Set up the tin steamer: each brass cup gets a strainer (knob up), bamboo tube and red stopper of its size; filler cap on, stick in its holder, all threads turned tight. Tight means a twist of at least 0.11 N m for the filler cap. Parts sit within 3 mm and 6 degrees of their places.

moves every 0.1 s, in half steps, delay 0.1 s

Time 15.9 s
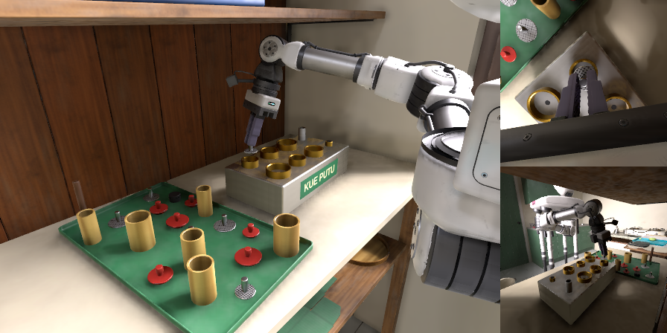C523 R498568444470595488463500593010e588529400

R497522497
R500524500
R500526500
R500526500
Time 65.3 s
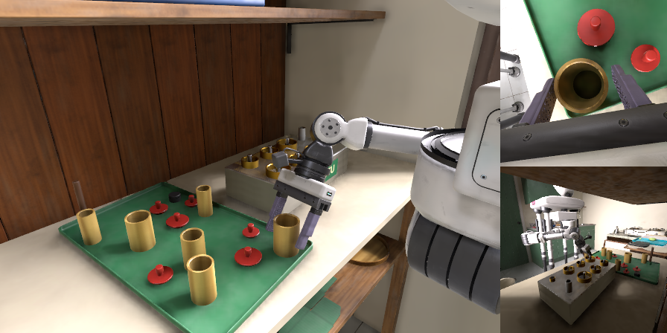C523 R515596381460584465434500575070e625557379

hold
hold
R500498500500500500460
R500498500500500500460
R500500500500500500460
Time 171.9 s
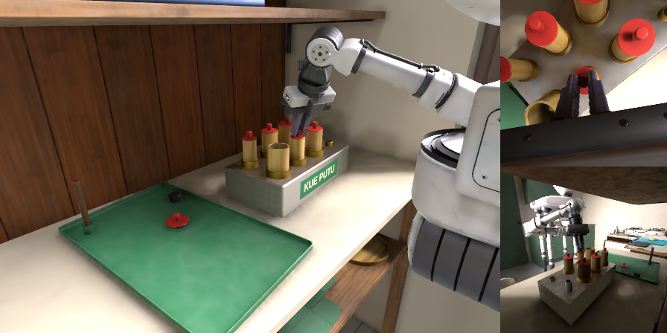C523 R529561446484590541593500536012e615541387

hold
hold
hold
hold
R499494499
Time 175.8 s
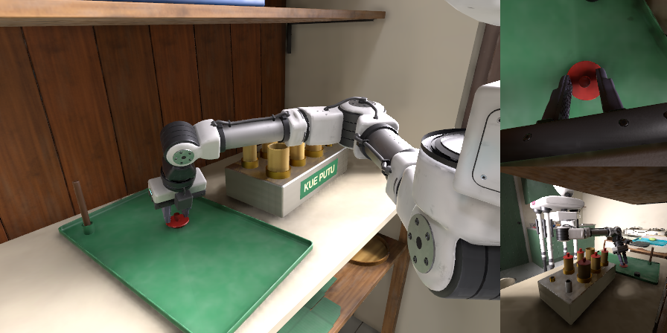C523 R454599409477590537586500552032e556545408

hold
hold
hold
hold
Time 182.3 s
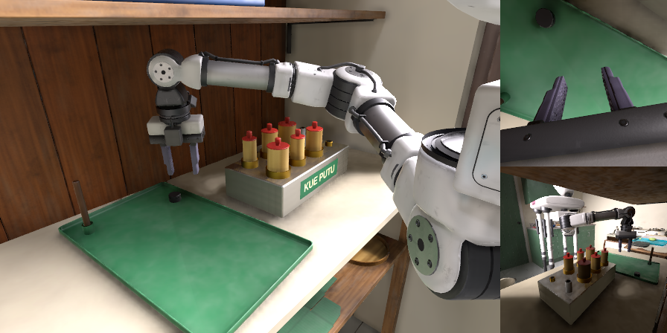C523 R459574418501600508600500498046e550529405

R448524583490516502500e430520489
R458528576493512502500
R472530556497508503500
R487530534500504503500
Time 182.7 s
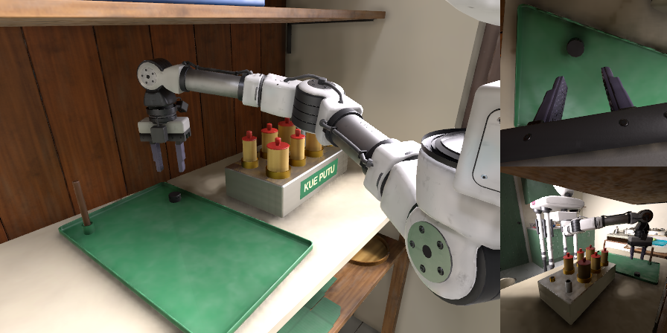C523 R448580434501600500599499486046e533534403

R498518517
R499506507
hold
R500500500500500500500
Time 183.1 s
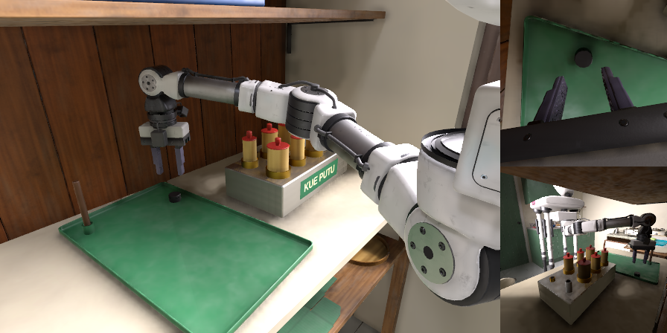C523 R447583437500600500599500485046e530537403

R501504501
R500528503
R500552503
R501562501
R500556500e507522504
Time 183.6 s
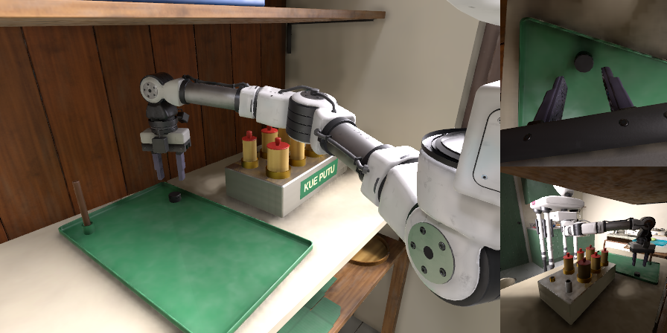C523 R447589438500600500599500485046e530540403

R500548500
R500540500
R500524500
hold
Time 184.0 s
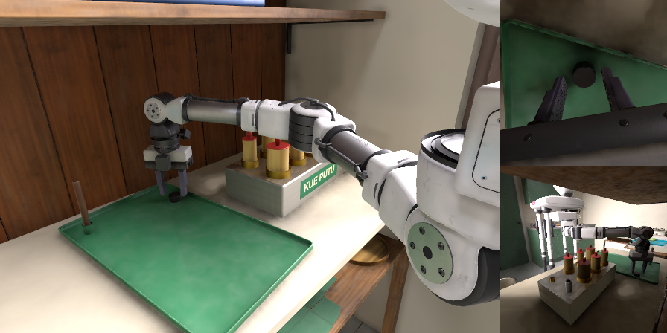C523 R447600438500600500599500485046e531545404

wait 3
R500500500500500500460
R500500500500500500460
R500500500500500500460
R500500500500500500460
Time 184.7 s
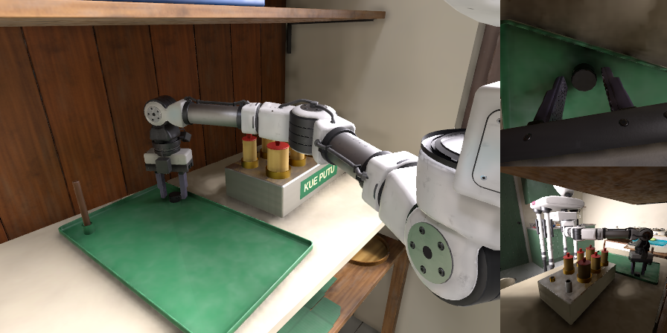C523 R447601438500600500599500485042e531545404

R500500500500500500469
hold
R503488500
R504466498
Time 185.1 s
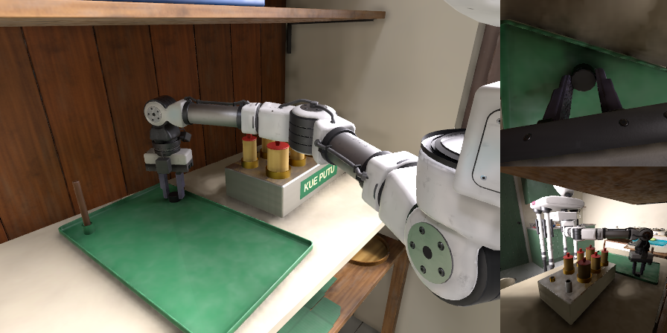C523 R447601438500600500599500485030e531545404

R520446491
R546438475503500500500e558462511
R570442464504498498500e587460514
R585452457504498498500e596468512
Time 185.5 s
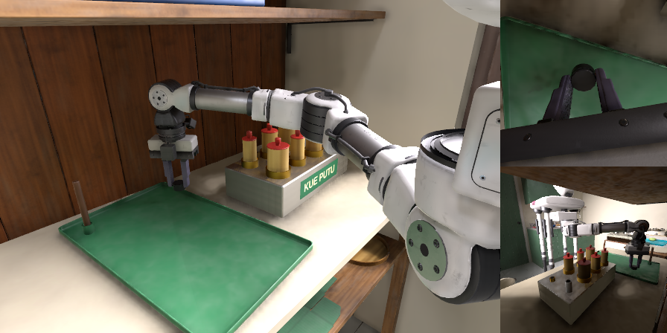C523 R454589434500600502599501485030e537540405

R591462454504498498500e602474506
R594470454e603476499
R597470454501500499500
R599474457503500497500
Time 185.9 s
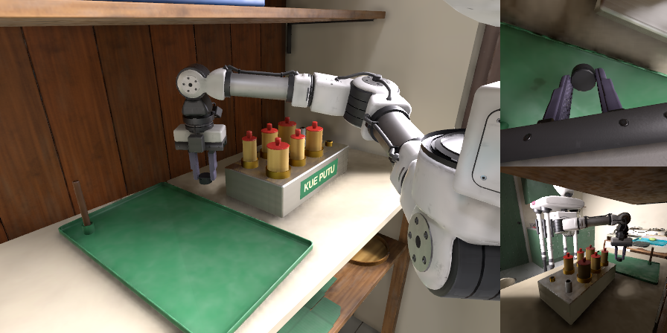C523 R474581424500600505599501486030e559533407

R600476460504498498500
R601478464e601486475
R604478469501500499500e600484468
R606480474503500497500
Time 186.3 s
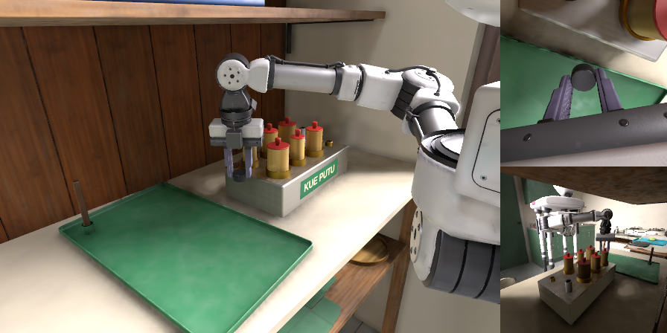C523 R495576416500600508599501487030e582531403

R606482482
R609484493501500499500e597504451
R610486506e595488438
R607486519e589476430
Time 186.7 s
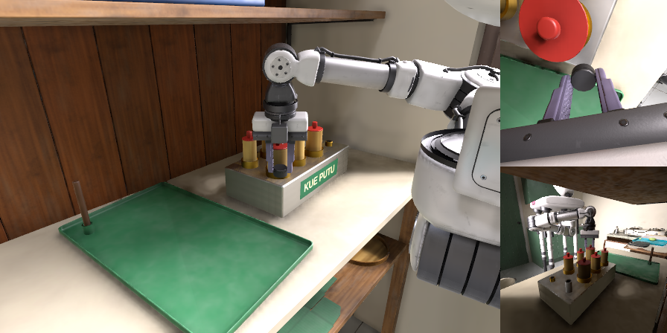C523 R519572413501599511599500487030e603530394

R601488536e575494439
R596492550e561512451
R589494560e543516464
R582494570e529514475
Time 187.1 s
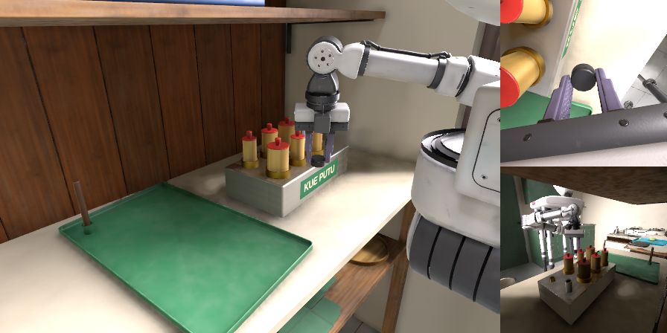C523 R540570422501599510599500487030e620529380

R574496579499502499500e513510490
R567498586497502500500e501510501
R557500591497500500500e490508513
R546500597497500500500e477508527
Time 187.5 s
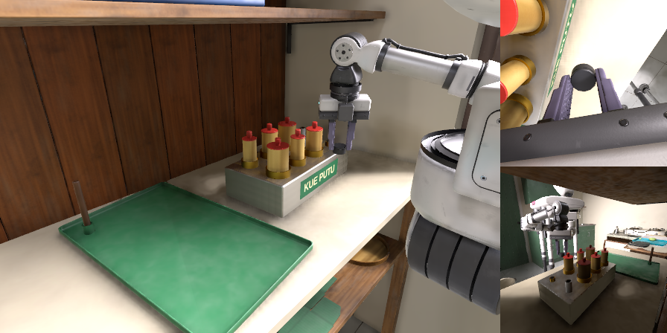C523 R556569439501600508599500486030e623532378

R532502603497502500500e460500539
R517502607494502500500
R500500605494502500500
R482500599494500500500
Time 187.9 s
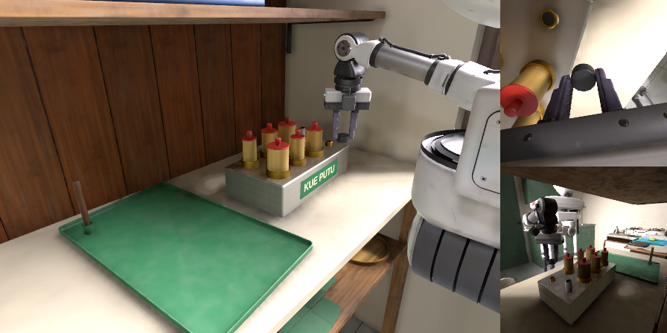C523 R563569461500600504599500485030e615533386

R476500583494500500500
R476500560e427492541
R482500536500500500500e455490521
R490498516e478496512
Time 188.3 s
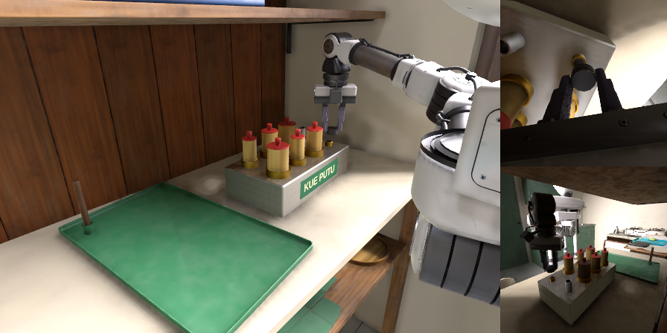C523 R559569477500600500599500485030e597532397

R496500504
hold
hold
R500524500
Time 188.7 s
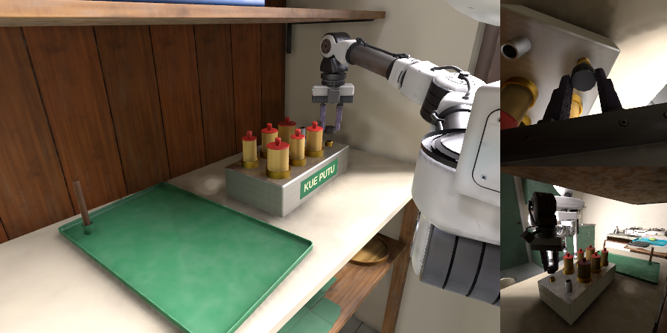C523 R558569478500600500599500485030e595532398

R500544500500502500500
R500540500
R500520500
R500508500
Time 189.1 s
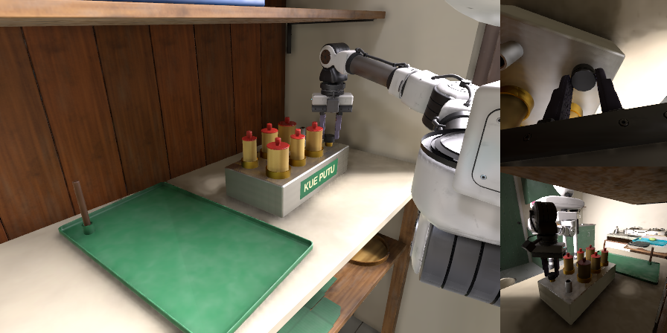C523 R558576478500600500599500484031e597536398

hold
hold
hold
R500498500500504500500
R500500500500524500500
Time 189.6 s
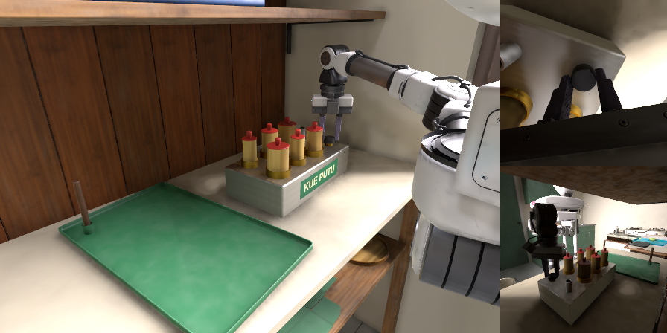C523 R558577478500600500599500484030e597536398

R500502500500550500500
R499504499500572500500
R500504500500586500500
R499504501500592500500
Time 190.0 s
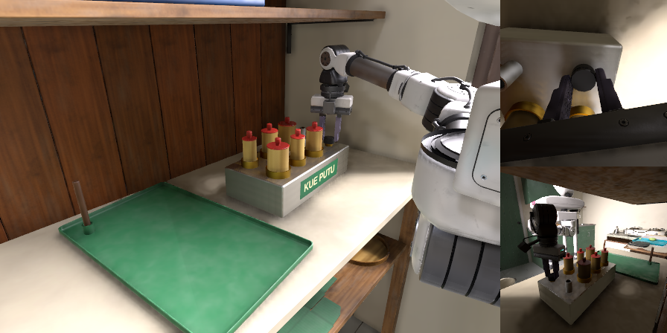C523 R558577478500600500588500452031e597537399

R500504500500594500500
R500502500500594500500
R500502500500596500500
R500504500500596500500
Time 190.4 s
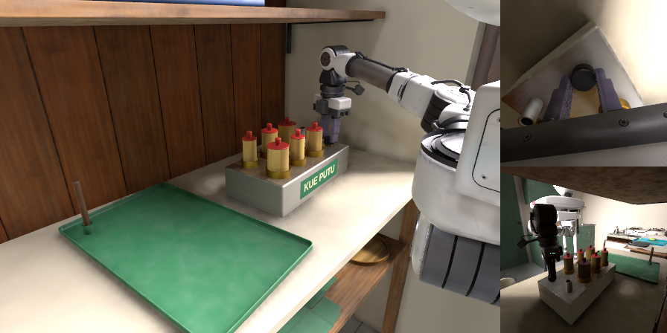C523 R558578478500600500537500407030e597539399

R500504500500594500500
R500504500500594500500
R500502500500594500500
R500504500501594499500
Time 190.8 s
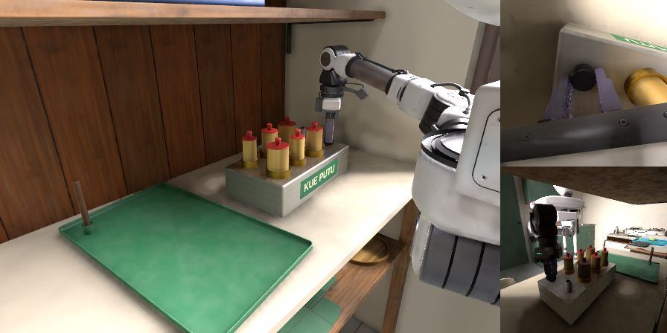C523 R558578478499600500467500406030e596540399

R500502500501594499500
R501504499500596500500
R500504497500596500500
R500502497499594499500
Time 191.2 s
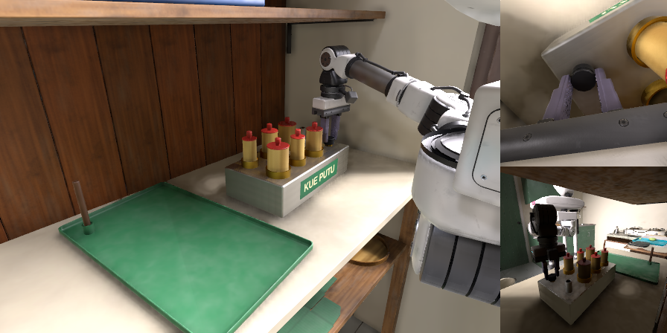C523 R558578478500600500413500451030e596542399

R499502499499594499500
R499502499500594500500
R499502499500594500500
R499502499500594500500
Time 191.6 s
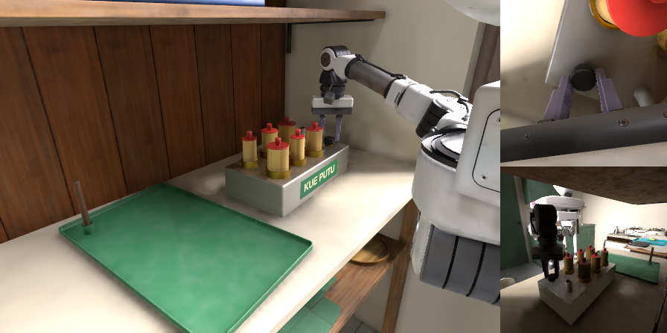C523 R558578478500600501402500519030e596544400

R499502499500594500500
R499504499499594501500
R499502499499594501500
R499502499500596500500
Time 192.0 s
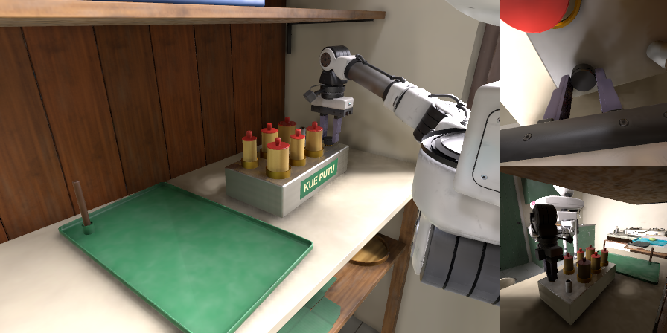C523 R558578478500600500438500578030e595546400

R499504499500596500500
R497504500500594500500
R497502500500584500500
R497502500500568500500
